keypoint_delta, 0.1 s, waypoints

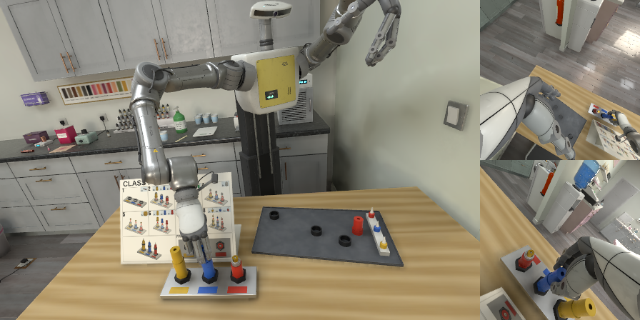R -157 478 498, 0 100 0, 22 0 -98, 23, tips 15 29 134, 26 68 136, 7 69 136, -11 43 71. L 251 7 603, -67 73 13, -52 -59 62, 104, tips 9 10 133, 25 -112 135, 6 -113 135, -11 -113 131. Base. Camera 593, -5 40 91, 99 12 0

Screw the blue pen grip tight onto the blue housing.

R501501500504500482496500516t502518496i499494498m499493497r500500497 L500500499502501503502500501 B500500500
